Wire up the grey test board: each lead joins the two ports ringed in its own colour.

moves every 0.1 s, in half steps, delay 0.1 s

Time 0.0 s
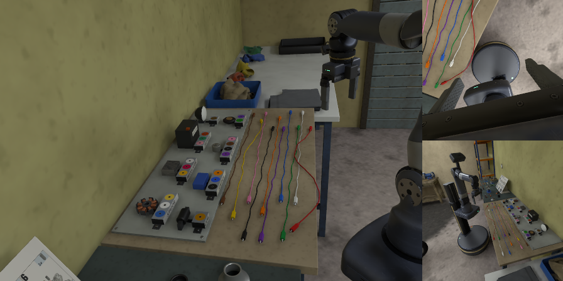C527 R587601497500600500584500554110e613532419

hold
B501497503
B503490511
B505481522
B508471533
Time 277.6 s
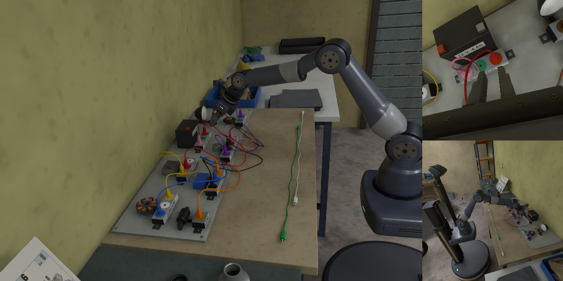C527 R488641574446582518542508590021e592571525

R541458413473520486500
R536472404473520486500
R537486402470522485500
R535494403472520487500
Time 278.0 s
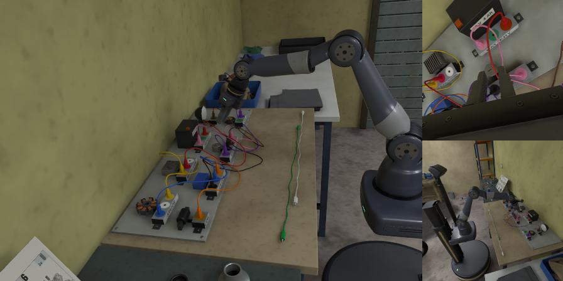C527 R496634554457590508557520580021e598564517

R537498402473520486500
R537498402473520486500
R535500403472520487500
R537500402472520487500
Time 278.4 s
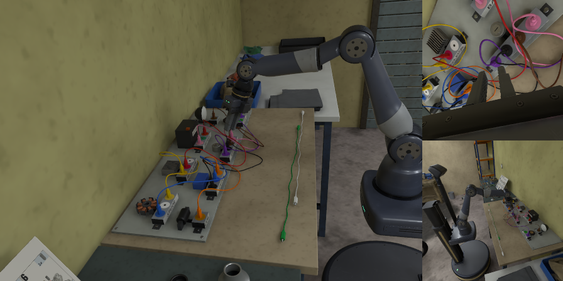C527 R504634533466594496571529565021e602561511

R537500402470520485500
R535500403473520486500
R533500404473520486500
R535500403472520487500
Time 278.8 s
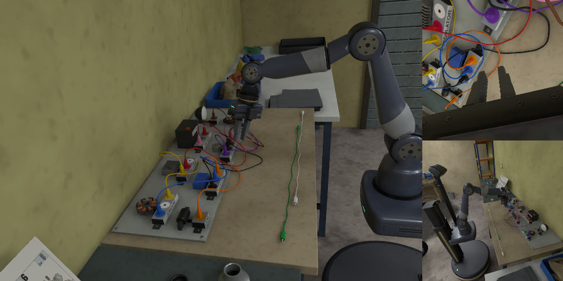C527 R511635512474595481583532547021e606558506

R535500406472520487500
R536500404472520487500
R535498406473520486500
R535498406473520486500
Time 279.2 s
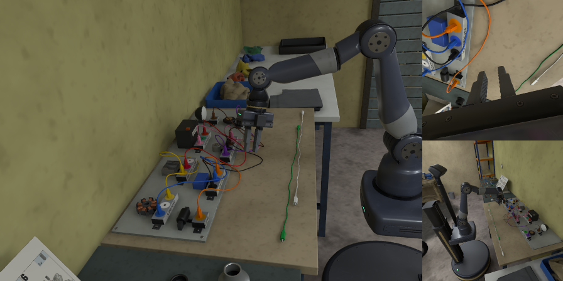C527 R519635491480592465592530526021e611556502

R533500404472520487500
R534500408473520488500
R534500408472520487500
R533508407472520487500
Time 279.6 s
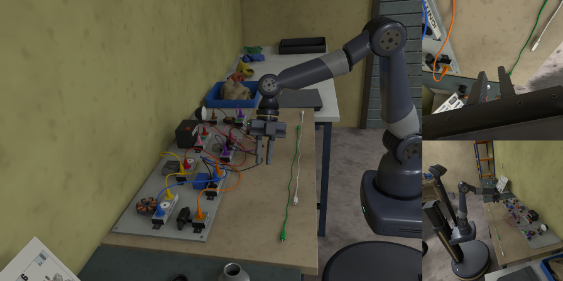C527 R526635470482585450597524506021e615555498

R530520409473520486500
R525534413473520486500
R520548420472522487500
R513558430473520488500
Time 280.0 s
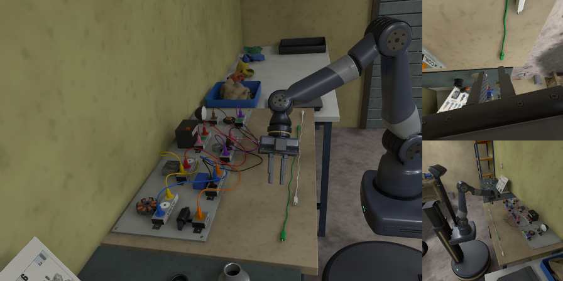C527 R532642451482575437598513486021e614555495

R511564440474520487500
R507556454478518489500
R505540471484512493500
R505522483489506496500
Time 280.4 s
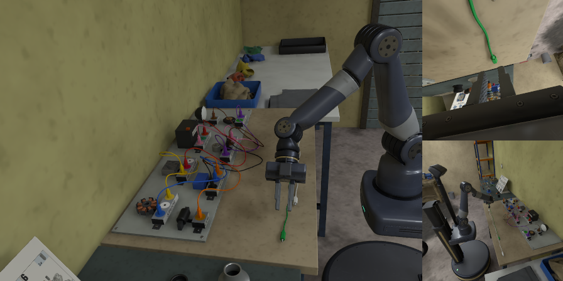C527 R533654440479566428596501473021e606558492

R502508493
hold
R501498502
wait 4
R502498503
hold
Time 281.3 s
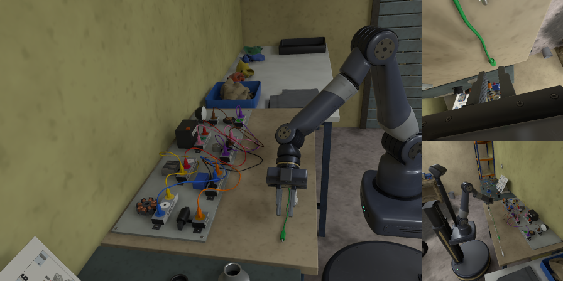C527 R533655439479564427596500472021e605559492

hold
hold
R497504490
R494508479
R492510471498500501500
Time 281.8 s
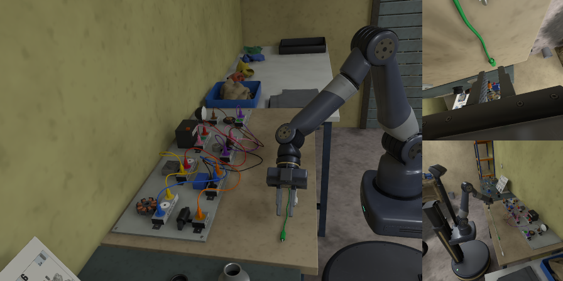C527 R533656438479564427596500472021e604559491

R491512469
R492516471
R493520475
R495520481
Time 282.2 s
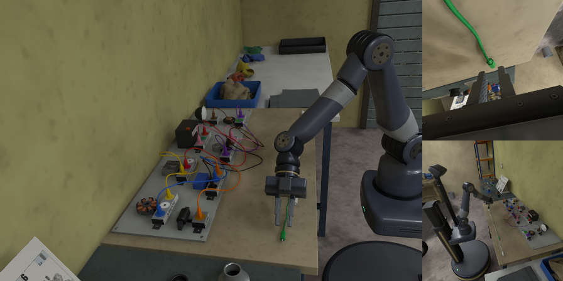C527 R531660431479564426596500472021e600562488

R498520488
R499514496
hold
R501500502
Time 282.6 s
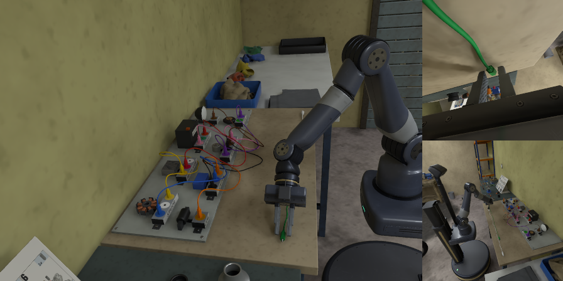C527 R530663428478564426596500472021e597563486

R501498502500500500479
hold
hold
hold
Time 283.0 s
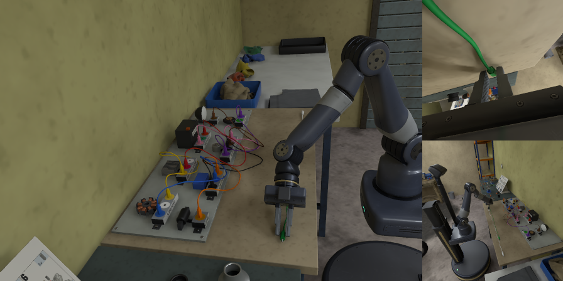C527 R530663428479564426596500472013e597563486

hold
hold
R502484506
R503466510501498502500
R502440519507494505500
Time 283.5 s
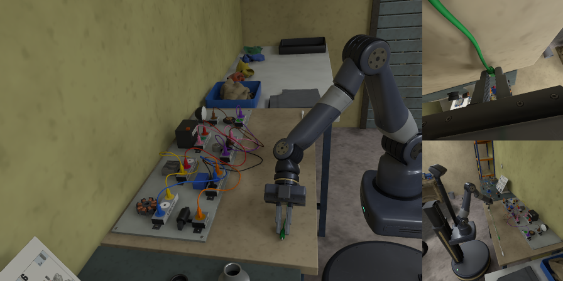C527 R530660429479564426596501473012e600562487

R500418526515488509500
R501412543520484509500
R502418563522482511500
R501438584523482512500
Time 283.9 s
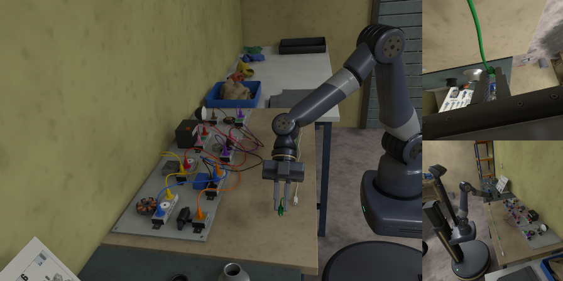C527 R530643439481572433598511484012e612556492

R502458596524482511500
R502476601524482511500
R503488606526480513500
R503494606524480514500
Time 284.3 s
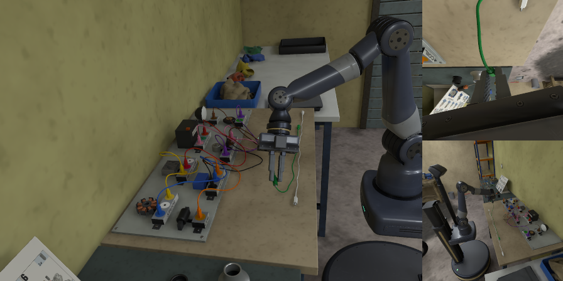C527 R530636460482582445598522501012e617554497

R503496603523482512500
R503496606524482511500
R504494604526482513500
R503494603526482513500
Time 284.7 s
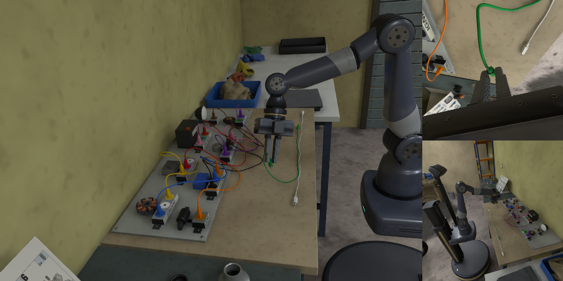C527 R531635483481589458594529518012e620553500

R504494604524480511500
R504496604524480511500
R503496603523482512500
R503494606524482514500
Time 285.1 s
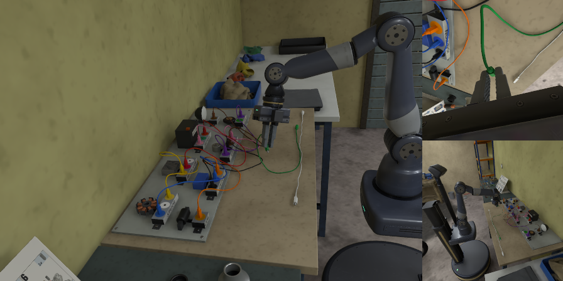C527 R531634506478593471587532537012e622553503

R503494603526482513500
R499496601526482513500
R493496600524482511500
R483496601524482511500
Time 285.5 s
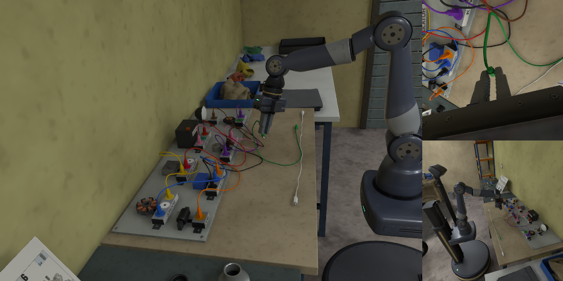C527 R531633528472595484578532554012e622553507

R473496598524482514500
R460496594524482514500
R449496587526482513500
R436498577526482513500
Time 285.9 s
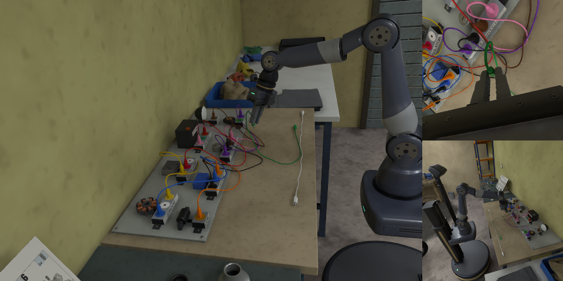C527 R522632548464593497566528570012e615556512

R423496567524482514500
R415498557523482512500
R411498548526482513500
R408500543524482514500
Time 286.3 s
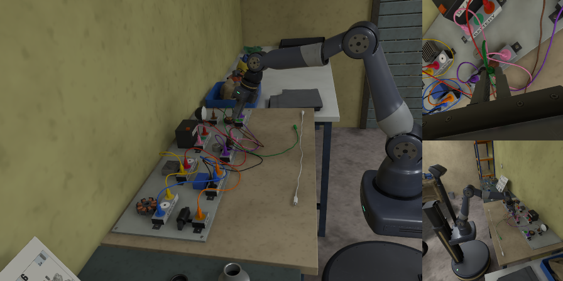C527 R504632561456589508553519582012e603562518

R404502541524482514500
R409516537524482514500
R415532535524482514500
R430550528523484512500
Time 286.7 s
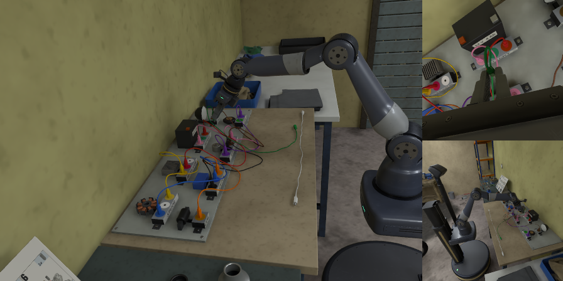C527 R484636570446583516540508591012e590571524

R448560518520486512500
R466554509513490510500
R484538503507494505500
R497518500
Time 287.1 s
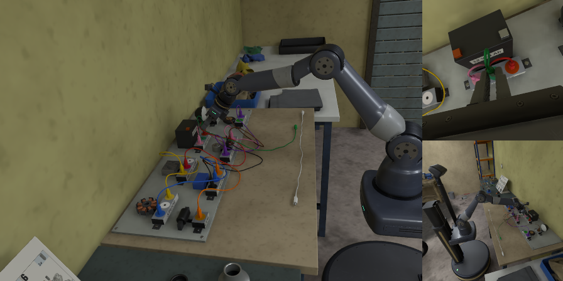C527 R476647573440577520532500595012e584577526

R502506499
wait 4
R502498499
hold
hold
hold
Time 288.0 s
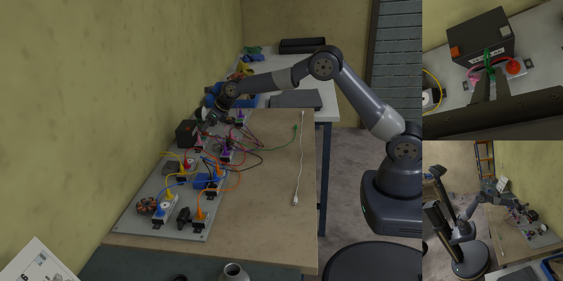C527 R476648573440577520532500595012e584577526

R499508498501500502500
R497516500501500504500
R497518500
R500512500
R500510500
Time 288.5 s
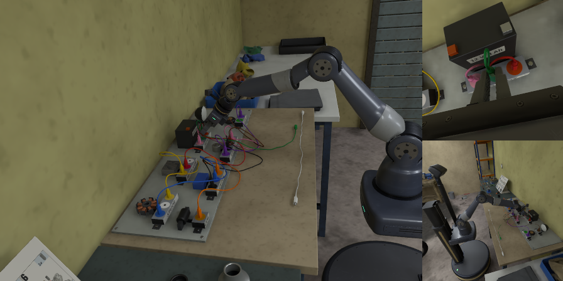C527 R475651573438576520532500595012e583578526

R500508500
R500508500
R502508499
R502510499
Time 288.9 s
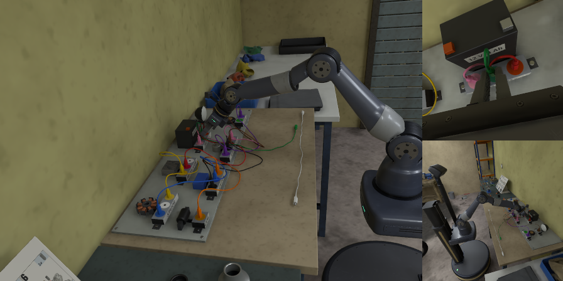C527 R474653573438576520532500595012e582579526

R503514500
R503518500
R503522498
R503526498
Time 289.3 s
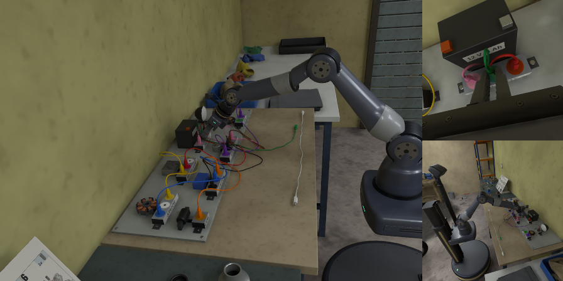C527 R475654573437575521532500595012e582579527

R503528498
R504526499
R504526499
hold
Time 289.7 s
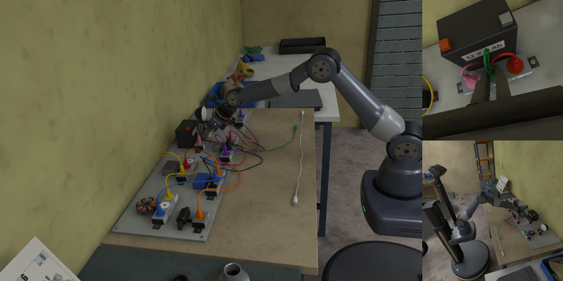C527 R475655573436574521532500595012e582579527

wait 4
R504526499
R504530499
hold
hold
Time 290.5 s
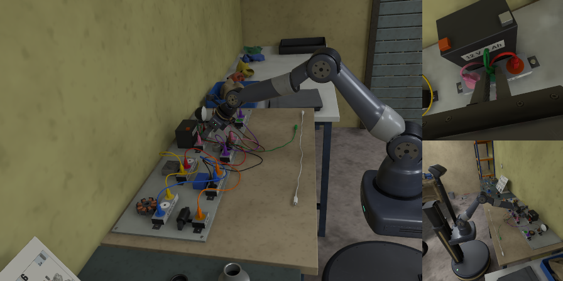C527 R475655573436574521532500595012e582579527

R503512498
R503498498
R503496498
hold
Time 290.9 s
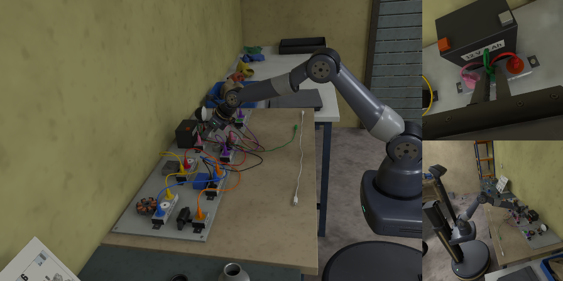C527 R475655573438576521532500595012e582580527

R504496499
hold
R504496499500500500510
R504496499500500500509
hold
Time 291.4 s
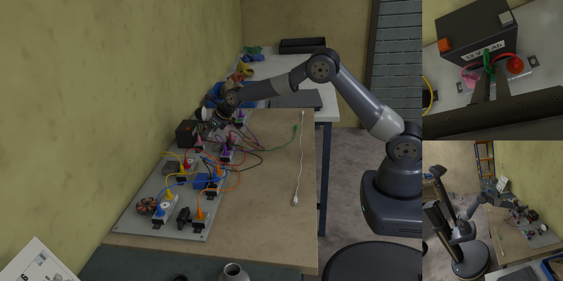C527 R475655573438576521532500595021e582579527

hold
R502496499
R510486497
R521474494502498499500
R534462491503496495500
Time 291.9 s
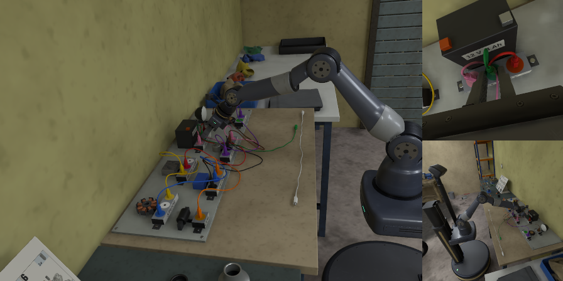C527 R476653572438576520532500595021e584577526

R542454489506492488500
R549450491511484481500
R552454494512480477500
R554456497514478473500
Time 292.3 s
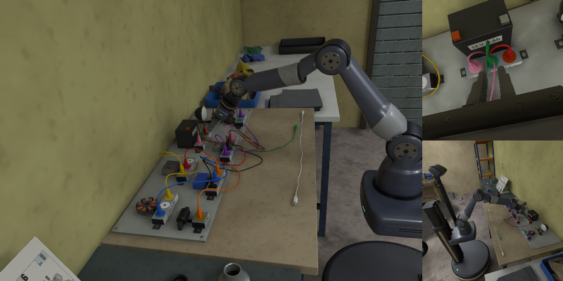C527 R485644570445581520522491597021e591570523

R556462499514478473500
R560468501514478473500
R567474503513478472500
R567482503513478472500
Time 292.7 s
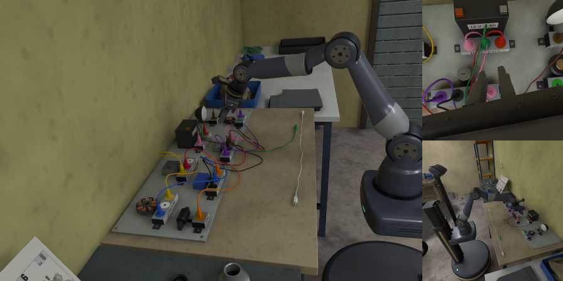C527 R498636570458588521503478597021e597566521

R565488504514478473500
R565492504516478472500
R568496505516478472500
R567496503514478473500
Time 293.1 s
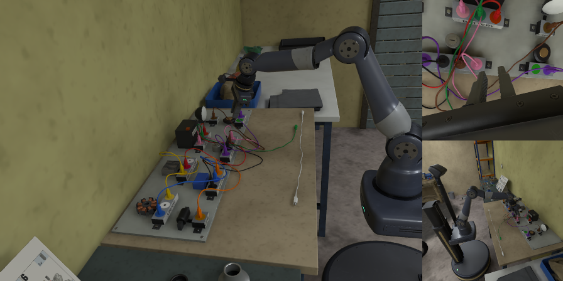C527 R512634571473593526481469593021e602562518

R569500503514478473500
R567502503514478473500
R567500503514478473500
R567500503516478472500
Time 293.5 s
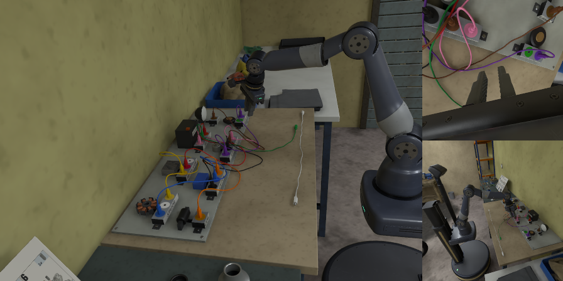C527 R526634572487594533459465584021e608559515

R564500503516478472500
R564502503514478473500
R567502503514478473500
R565502504514478473500
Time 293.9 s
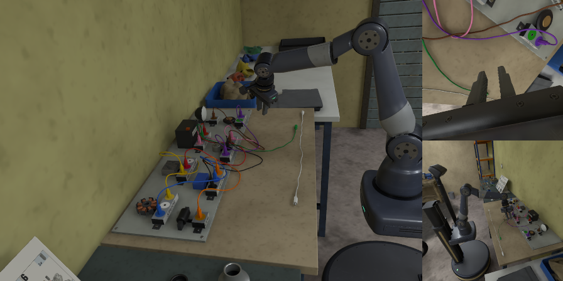C527 R541634573500591542439466571021e614556512

R562506504514478473500
R563512506514478473500
R562516507516478472500
R556524509514478473500
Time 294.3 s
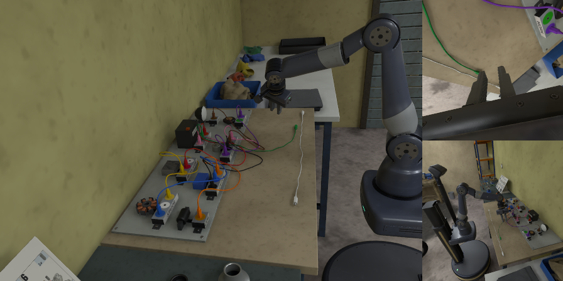C527 R554636574509584553422473556021e619554509

R552532510514478473500
R547540514514478473500
R542544515514478473500
R538548516514478473500
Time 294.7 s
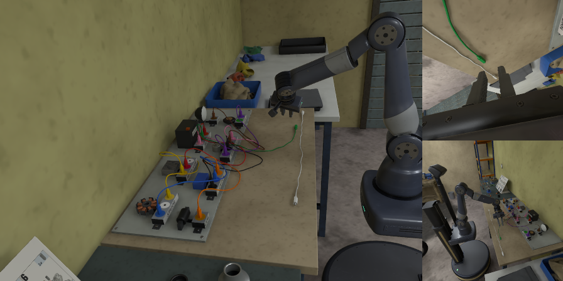C527 R564643576515576563410484541021e620554509

R534548514514480473500
R527540512512484480500
R520532509507490487500
R512516506
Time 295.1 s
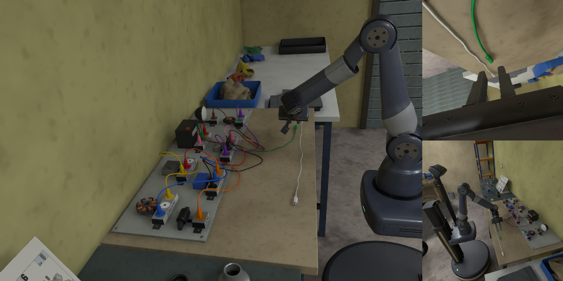C527 R571654580518565573403499525021e614556511

hold
hold
hold
R504504512
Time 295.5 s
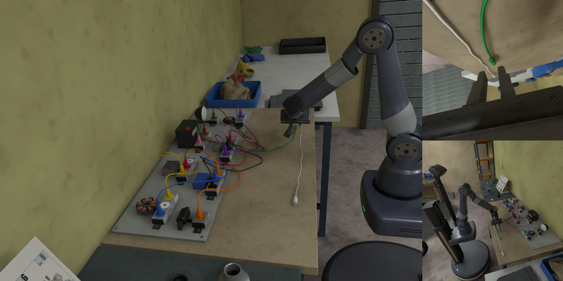C527 R572655580519565574403500525021e614556512

R508510522
R508514529502500499500
R508516532503502500500
R508518532503502500500
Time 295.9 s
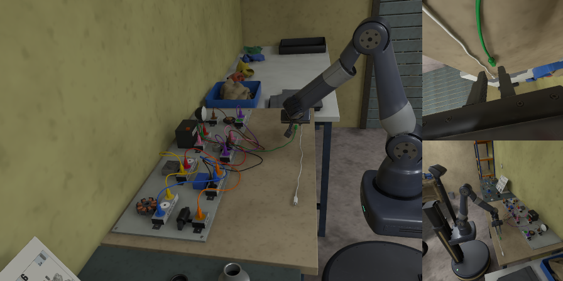C527 R574658586519564574403500525021e611557515

R508520527
R507522518
R504522512
R502514506
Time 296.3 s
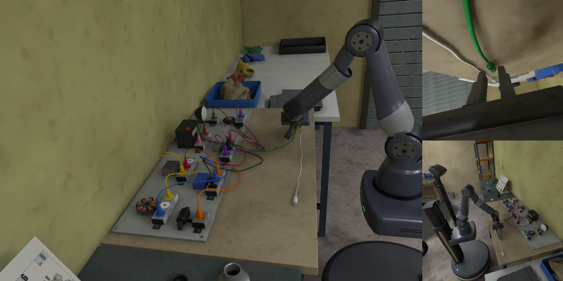C527 R575663590520564575403500526021e608560519

R501506502
hold
hold
R500498500500500500479
hold
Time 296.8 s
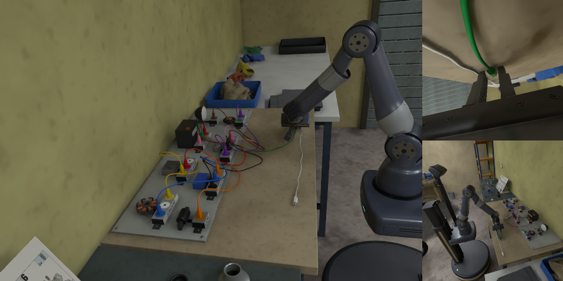C527 R575663591520564575403500526021e608560519

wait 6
R501500502
hold
R500500500
hold
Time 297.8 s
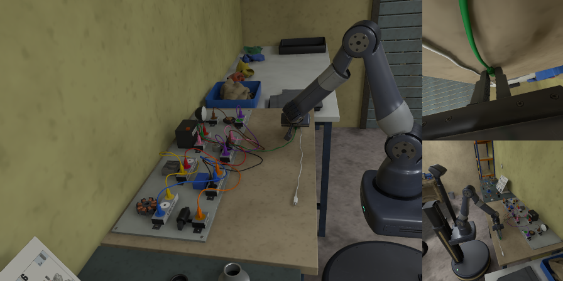C527 R575663591520563575403500526012e608560519

hold
R498488501
R494472502500502503500
R491460502495508509500
R488456502491514517500
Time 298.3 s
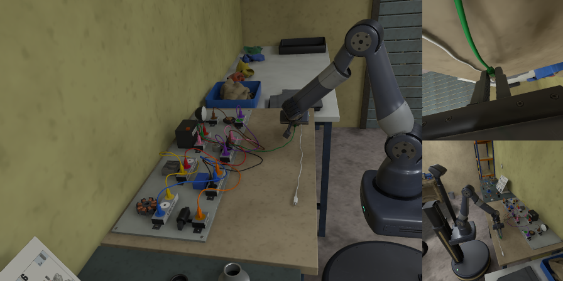C527 R573658591520565573404497528012e611558518

R488454504490520523500
R487454506489522524500
R482454507487522526500
R479456506488522527500
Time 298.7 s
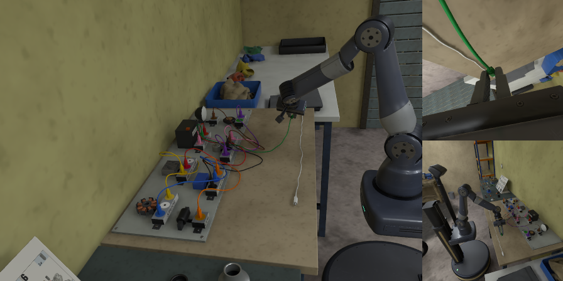C527 R570649592518575564411484543012e616556516

R475458507488522527500
R471464508488522527500
R469468509488524527500
R465470510488524527500
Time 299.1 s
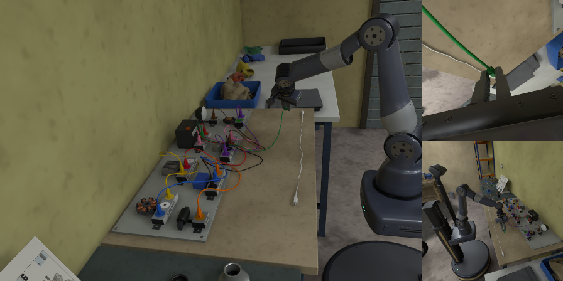C527 R564640594512583555425471560012e618556516

R462474510488522527500
R462480510487520526500
R460484511488522527500
R459488513488522527500
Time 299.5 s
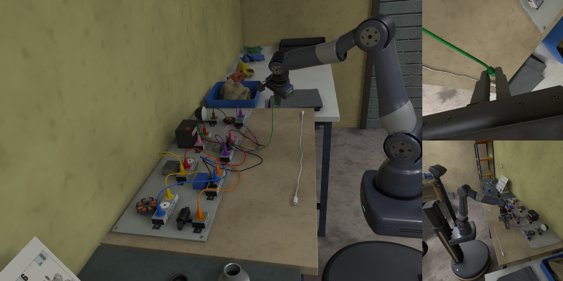C527 R555636596503589545443464574012e616557519

R460492511488522527500
R460492511488522527500
R459494510488522527500
R459494510487522528500
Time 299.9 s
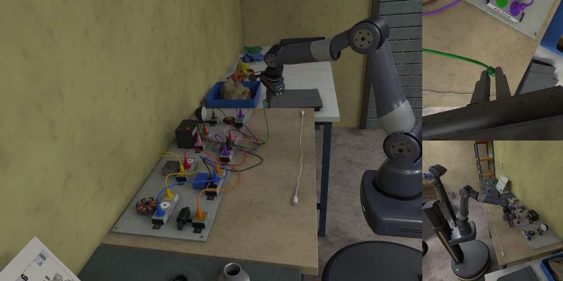C527 R546634598492592538464462585012e613559523

R460494511487522528500
R462494513488522527500
R460494511488524527500
R462496510488522527500
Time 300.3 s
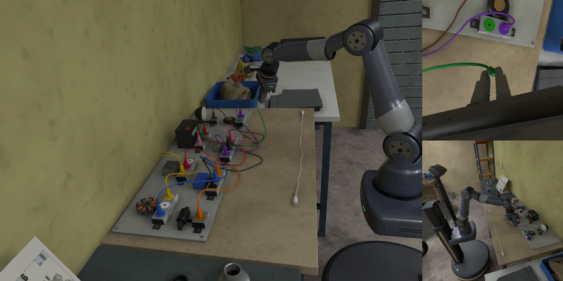C527 R537633601479592531487465593012e611561527

R462498513488522527500
R462500513488522527500
R463504512488522527500
R465508510488522527500
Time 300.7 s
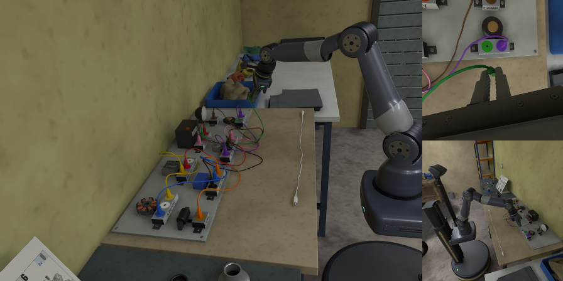C527 R529634603465589528509474596012e609563530

R465514510487522528500
R468518511488522527500
R473524511488522527500
R478530510488522527500
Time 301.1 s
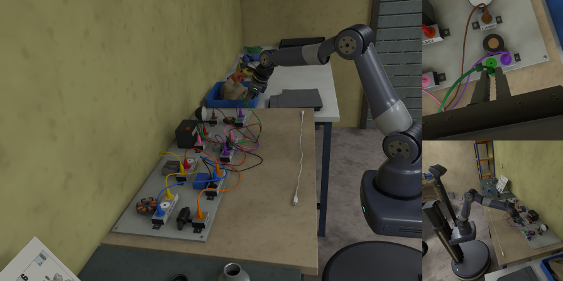C527 R521638606452584527529487595012e607565533

R482532509489522524500
R485534507490518523500
R489534506493512516500
R492530506496506508500
